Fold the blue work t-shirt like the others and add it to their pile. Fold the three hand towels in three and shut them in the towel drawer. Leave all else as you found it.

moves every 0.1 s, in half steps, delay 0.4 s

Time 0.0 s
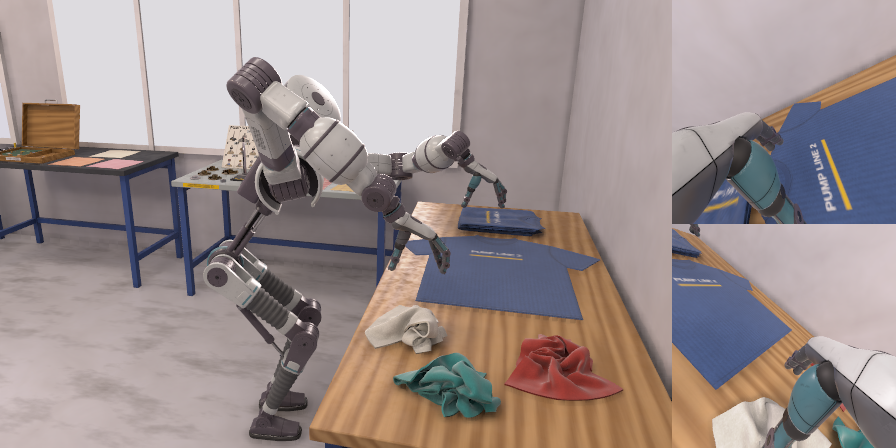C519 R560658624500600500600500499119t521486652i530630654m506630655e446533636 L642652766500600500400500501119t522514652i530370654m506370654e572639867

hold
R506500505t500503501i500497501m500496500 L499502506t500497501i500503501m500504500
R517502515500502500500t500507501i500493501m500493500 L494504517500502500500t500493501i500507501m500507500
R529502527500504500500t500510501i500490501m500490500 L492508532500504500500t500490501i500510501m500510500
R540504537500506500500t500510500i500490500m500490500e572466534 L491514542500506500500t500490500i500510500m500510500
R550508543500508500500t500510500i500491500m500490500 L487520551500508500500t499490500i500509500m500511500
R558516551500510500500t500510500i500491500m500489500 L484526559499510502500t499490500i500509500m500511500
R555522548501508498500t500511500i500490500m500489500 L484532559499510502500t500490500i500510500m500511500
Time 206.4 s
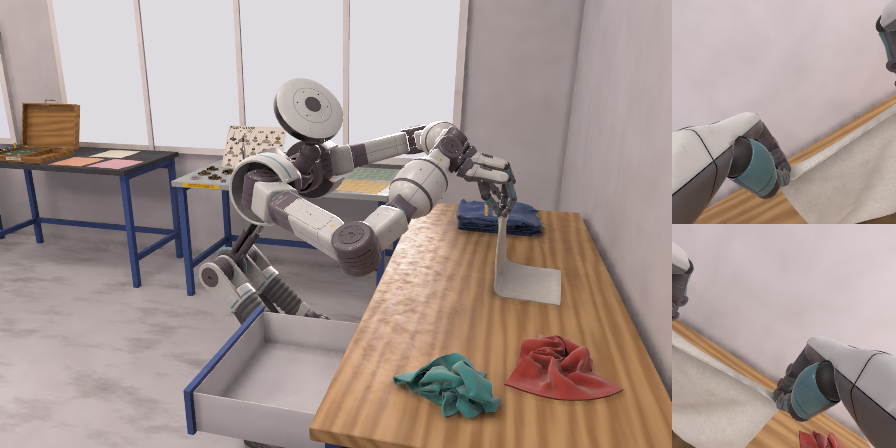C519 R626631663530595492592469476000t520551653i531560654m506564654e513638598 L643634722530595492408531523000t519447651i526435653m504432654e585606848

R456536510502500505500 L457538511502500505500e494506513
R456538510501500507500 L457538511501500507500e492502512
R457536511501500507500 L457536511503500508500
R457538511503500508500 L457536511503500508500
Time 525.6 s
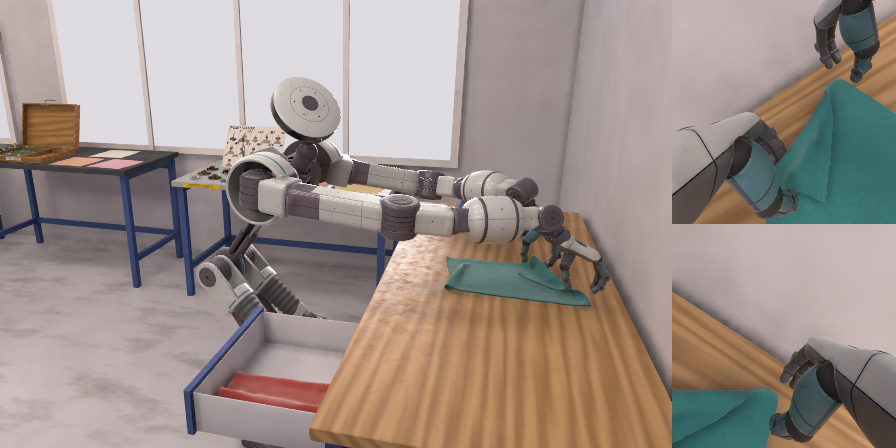C519 R691684647507600498596493474053t521521653i530594654m506594654e548628644 L676688706480598505405480525052t521478653i530406654m506406654e596644804

R472486507499500502500 L487484509499502493500
R464498512 L482496514498502495500
R455502516501500503500 L476500518498500495500
R446502521503500504500 L469500519
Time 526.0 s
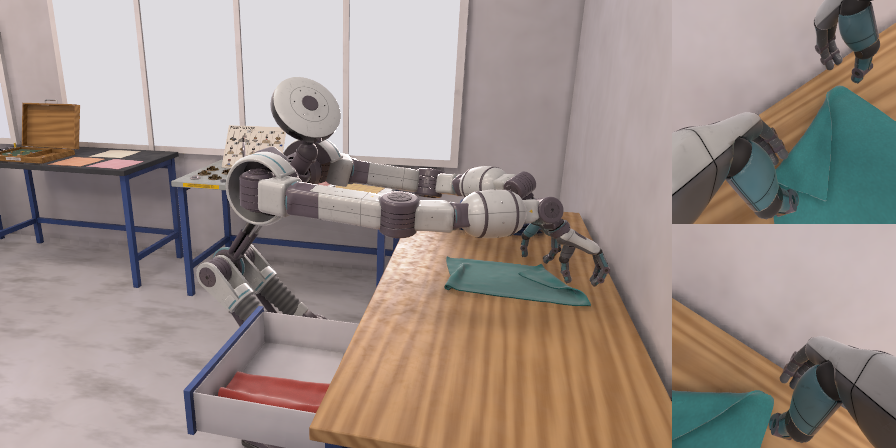C519 R690677647507600498596493474053t521521653i530594654m506594654e546624640 L676681707484599504405484525052t521478653i530406654m506406654e596643807

R439502522503502504500e467494447 L466500521499500497500e489500541
R435502525e466490446 L463500522500502496500e488498545
R433502526 L460500523498502495500e486502544
R432502528502500505500 L460500523
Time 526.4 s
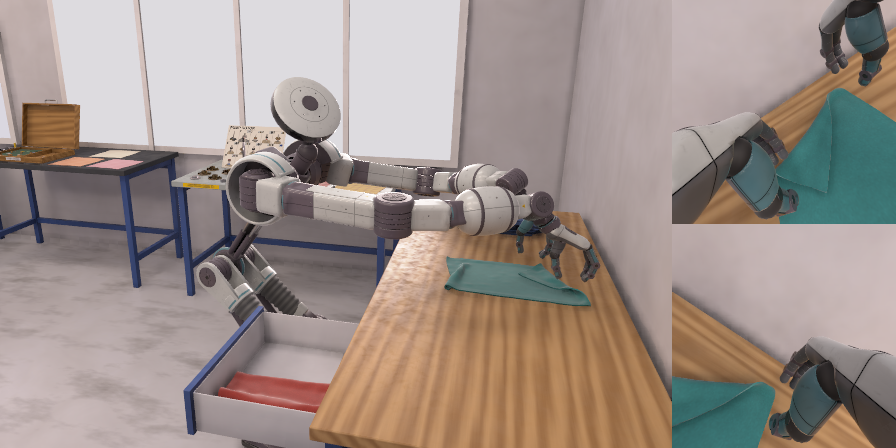C519 R682676650506600497596493474053t521521653i530594654m506595654e541623630 L672679710489599503404489526052t521478653i530406654m506406654e595643814

R431502525 L461500522499500497500
R434506524 L462502520499502497500
R439506522 L467502520499502497500
R441506521502500505500e477496474 L468504516499500497500
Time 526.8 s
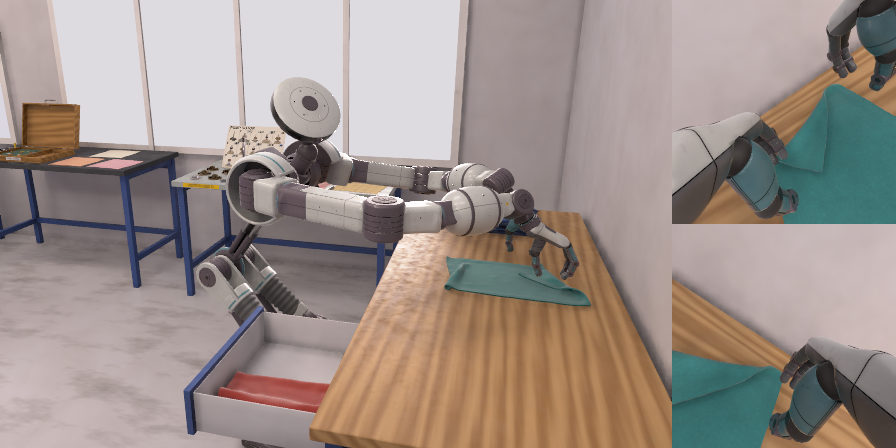C519 R666676656506600498596494473053t521521653i530594654m506595654e531621616 L663679715494600502404494527052t521478653i530406654m506406654e591644826

R444510520e480494477 L471508515
R446516521500502504500e481500480 L471512515500502500500
R447520519e479506479 L473514516501502498500
R445524518e479508479 L474518514
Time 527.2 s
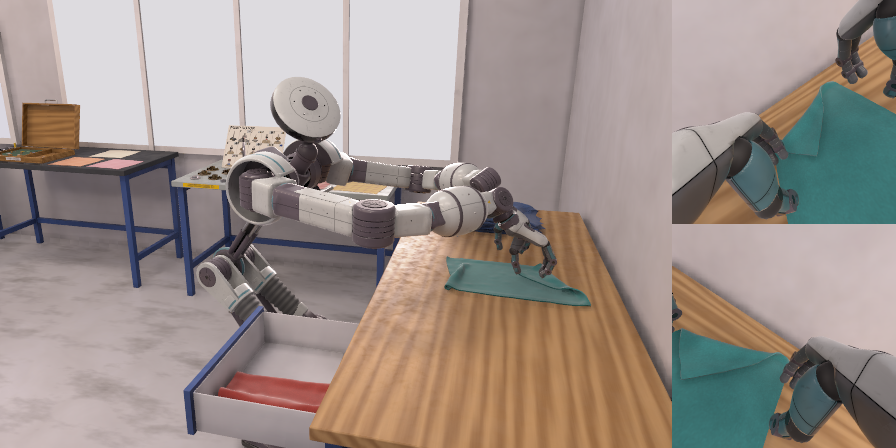C519 R652677661504600499596495473053t521521653i530594654m506595654e525622608 L655679720497600501404497528052t521478653i530406654m506406654e588645833

R446526517501500503500 L472522513498500499500
R453526516 L475522510498500499500e486502525
R458524514 L480518510
R465520513501500503500 L483516508500500500500
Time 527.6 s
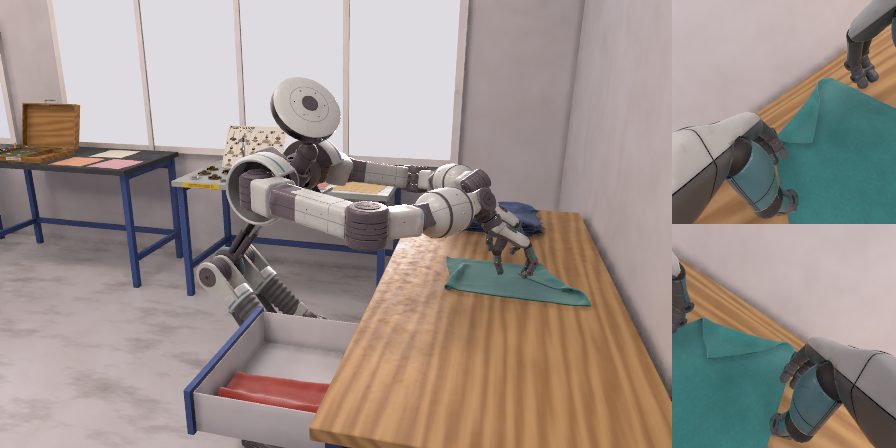C519 R640680666503600499596497472053t521521653i530594654m506595654e520623603 L649682723499600501404499528052t521478653i530406654m506406654e585647839

R472518509 L486514507
R480512506501500503500 L489510504
R485510504 L494506504501502498500
L497504501
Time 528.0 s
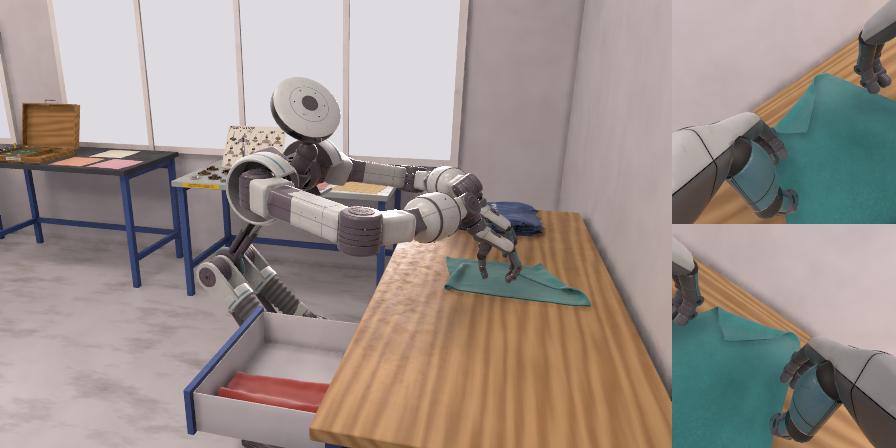C519 R630686669502600499596498472053t521521653i530594654m506595654e516626600 L644686725500600500404500528052t521478653i530406654m506406654e583647843

L500502500500500500500
hold
hold
R499504502 L499504502
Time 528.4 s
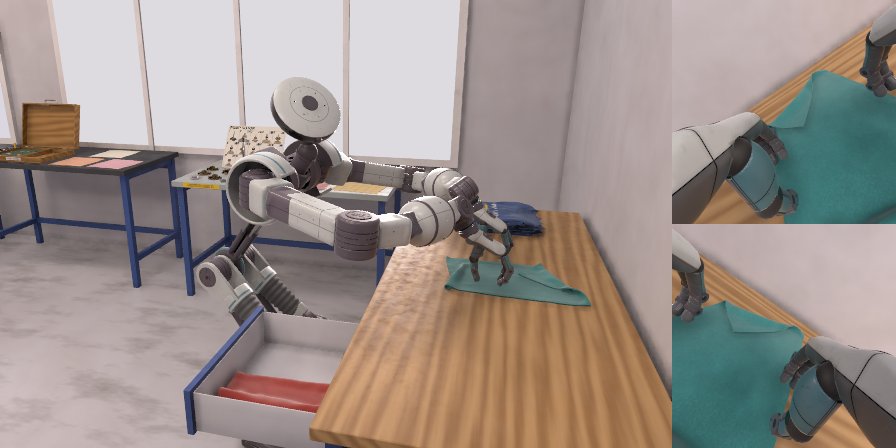C519 R626688670501600500596499472053t521521653i530594654m506595654e515627599 L642688726500600500404500529052t521478653i530406654m506406654e582648844

R498508504500502500500 L499508502
R499514506 L498512504498500499500
R499516506500502500500e506502505 L500514504
R499516506 L500514504
